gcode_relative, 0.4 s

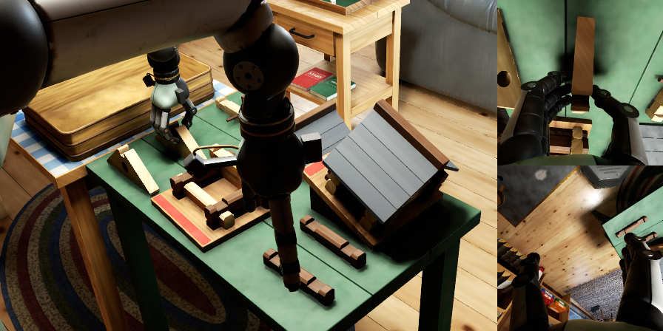R 466 -303 1161, 0 0 -100, 0 100 0, 126, tips 0 -75 145, 23 74 147, 0 74 147, -23 74 147. L 350 481 862, -1 1 -100, 86 51 0, 23, tips 0 22 145, 23 -19 147, 0 -19 147, -23 -19 146. Base. Camera 385 -899 1680, 8 82 -57, 98 -16 -10

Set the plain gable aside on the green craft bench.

T1 G91 G1 X0.4 Y0.2 Z-0.1
T2 G91 G1 X0.2 Y0.3 Z2.1 A0.0 B0.0 C0.0 S33.0
T2 M100 (thumb) 0.0 6.1 0.2
T2 M100 (index) 0.0 -6.5 0.2
T2 M100 (middle) 0.0 -6.4 0.2
T2 M100 (ring) 0.0 -5.5 0.2
